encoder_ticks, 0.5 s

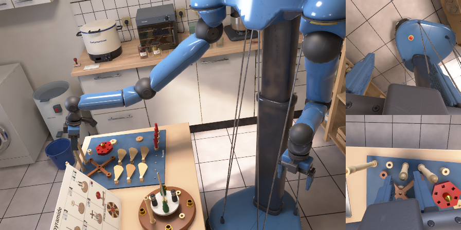R joints 39 49 47 2 -79 -6, 614 -647 182, 25 -17 -95, -56 -83 0, 34. L joints 8 -34 143 0 -108 -8, 220 235 127, 0 0 -100, 0 -100 0, 94. Torso joints 781. Base. Camera 1005 470 1008, -56 -60 -57, -65 75 -14
2497,2611,2580,2067,1154,1984,34,2141,1661,3671,2050,814,1958,94,781,0,0,2048

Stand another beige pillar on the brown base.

2497,2652,2440,2068,1253,1981,34,2142,1661,3671,2050,814,1957,94,781,0,0,2048
